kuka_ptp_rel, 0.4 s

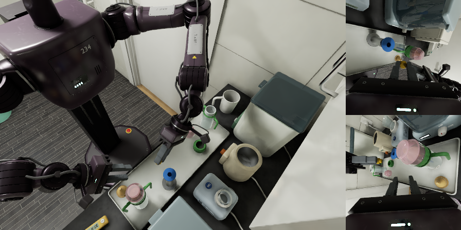R joints 83 86 -95 135 -31 1 -38, 432 -138 162, 42 65 -63, 5 -71 -70, 30. L joints 103 37 -106 100 -36 27 -15, 501 -40 201, -2 -71 -70, -2 -70 71, 18. Torso joints 733. Base. Camera 654 -191 775, -33 45 -83, 79 62 2

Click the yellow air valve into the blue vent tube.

R: PTP_REL {A1 6.59, A2 -5.65, A3 -4.50, A4 1.33, A5 -12.60, A6 -11.29, A7 -0.60}
L: PTP_REL {A1 5.94, A2 -12.80, A3 -3.92, A4 -8.18, A5 -11.35, A6 0.13, A7 2.13}
L: GRIP(0.1)
SET_torso({t1 2.1})
